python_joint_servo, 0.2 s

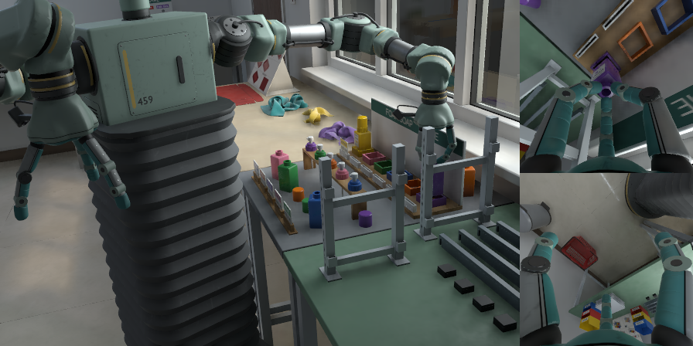R joints 100 55 -82 112 -124 129 102, 437 -284 334, 0 0 -100, 0 100 0, 142, tips 0 -82 147, 71 41 147, -71 41 147. L joints 46 85 -59 90 -121 91 127, 369 592 125, 1 1 -100, -86 50 0, 16, tips 0 16 146, 14 -8 146, -14 -8 146. Torso joints 426. Base. Camera 1179 -420 620, -79 48 -37, 55 83 -9
right.servo_j([1.754, 0.968, -1.435, 1.961, -2.169, 2.248, 1.788])
right.gripper.move(0.142)
right.move_thumb(0.000, -0.082, 0.147)
right.move_index(0.071, 0.041, 0.147)
right.move_middle(-0.071, 0.041, 0.147)
left.servo_j([0.795, 1.484, -1.028, 1.565, -2.111, 1.585, 2.216])
left.gripper.move(0.016)
left.move_thumb(0.000, 0.016, 0.146)
left.move_index(0.014, -0.008, 0.146)
left.move_middle(-0.014, -0.008, 0.146)
torso.move(0.426)
base.move(0.000, 0.000, 0.000)

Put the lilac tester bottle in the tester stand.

left.servo_j([0.777, 1.471, -1.034, 1.550, -2.104, 1.555, 2.233])
left.gripper.move(0.002)
left.move_thumb(0.000, 0.004, 0.140)
left.move_index(-0.002, 0.001, 0.137)
left.move_middle(0.002, 0.000, 0.137)
base.move(0.000, 0.000, -0.001)
